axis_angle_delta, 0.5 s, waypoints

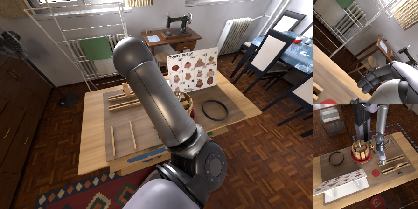R 561 -439 215, 8 -7 -99, 80 -59 11, 19, tips 13 24 105, 19 55 105, 6 55 105, -8 33 56. Base. Head -46 53. Camera 102 -56 685, 42 -43 -80, -72 -70 0

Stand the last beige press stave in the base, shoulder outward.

position: 12.4 12.8 -4.4; rotation: -0.50 0.14 0.86 9.4; gripper: 1.8; thumb: 0.0 0.0 0.0; middle: 0.0 0.0 0.0; ring: 0.0 0.0 0.0
base: 0.0 0.0 0.0
